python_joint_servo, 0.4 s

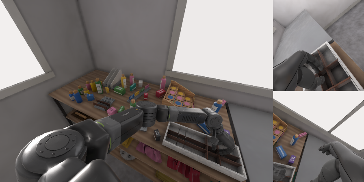R joints 109 33 -75 81 -106 91 -134, 571 -166 448, 0 0 -100, 100 0 0, 96, tips 15 -12 123, 21 106 124, 4 106 125, -13 107 122, -28 104 102. L joints 67 6 -78 59 83 -52 -31, 532 -95 62, 0 -1 -100, -25 97 -1, 13, tips 15 -32 125, 23 -61 126, 6 -60 124, -10 -40 66, -21 -39 60. Torso joints 335. Base. Head 42 36. Camera 65 57 642, 59 54 -60, 67 -74 -1
right.servo_j([1.897, 0.571, -1.318, 1.408, -1.858, 1.588, -2.342])
right.gripper.move(0.096)
right.move_thumb(0.015, -0.012, 0.123)
right.move_index(0.021, 0.106, 0.124)
right.move_middle(0.004, 0.106, 0.125)
right.move_ring(-0.013, 0.107, 0.122)
right.move_little(-0.028, 0.104, 0.102)
left.servo_j([1.174, 0.099, -1.359, 1.026, 1.448, -0.908, -0.535])
left.gripper.move(0.013)
left.move_thumb(0.015, -0.032, 0.125)
left.move_index(0.023, -0.061, 0.126)
left.move_middle(0.006, -0.060, 0.124)
left.move_ring(-0.010, -0.040, 0.066)
left.move_little(-0.021, -0.039, 0.060)
torso.move(0.335)
base.move(0.000, 0.000, 0.000)
head.move(0.732, 0.630)

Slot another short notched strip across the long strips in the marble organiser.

right.servo_j([1.898, 0.571, -1.317, 1.410, -1.858, 1.589, -2.341])
left.servo_j([1.183, 0.103, -1.358, 1.037, 1.447, -0.925, -0.521])
left.gripper.move(0.014)
left.move_index(0.024, -0.061, 0.125)
left.move_middle(0.006, -0.061, 0.126)
